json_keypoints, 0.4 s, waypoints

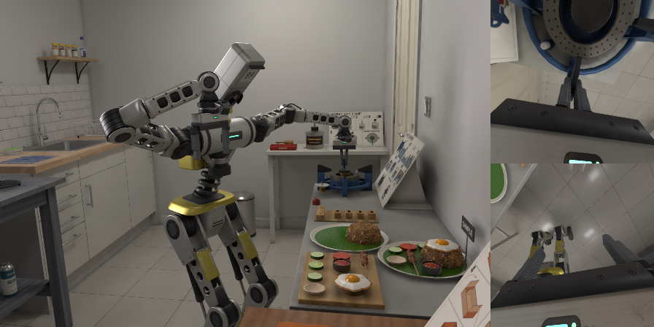R 300 -290 325, 0 0 -100, 0 -100 0, 110. L 203 707 109, 1 -1 -100, -87 -49 0, 7. Base. Camera 1213 -1162 534, -65 73 -19, 75 66 -4
{"right": {"points": [300.1, -289.9, 444.8, 300.1, -224.8, 324.9, 300.1, -354.8, 324.7]}, "left": {"points": [202.3, 707.3, 229.0, 191.2, 699.8, 108.9, 215.1, 713.3, 109.0]}, "base": [0.0, 0.0, 0.000]}

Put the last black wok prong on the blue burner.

{"right": {"points": [299.9, -289.8, 444.9, 300.0, -224.7, 325.0, 300.0, -354.7, 324.8]}, "left": {"points": [202.2, 707.4, 224.9, 194.3, 701.6, 104.8, 212.1, 711.7, 104.9]}}
